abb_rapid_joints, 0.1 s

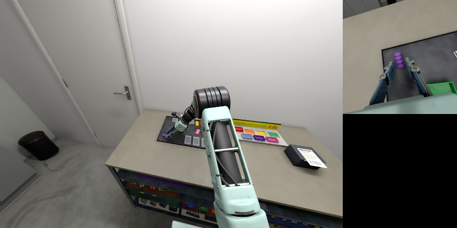R joints -19 52 -10 85 -122 -51 62, 590 280 31, 1 58 -82, 100 0 1, 37. Torso joints 365. Base. Camera 6 151 666, 79 15 -60, 18 -98 0
MoveAbsJ [-18.7,51.7,-9.9,84.9,-121.8,-51.4,61.9], vmax, fine, tool0;
g_MoveTo 37.1;
Set_torso [365.3];
Set_base [0.0,0.0,0.0];

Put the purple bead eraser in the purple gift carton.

MoveAbsJ [-19.0,50.5,-10.4,85.0,-122.3,-52.2,62.8], vmax, fine, tool0;
Set_base [0.0,0.1,0.0];
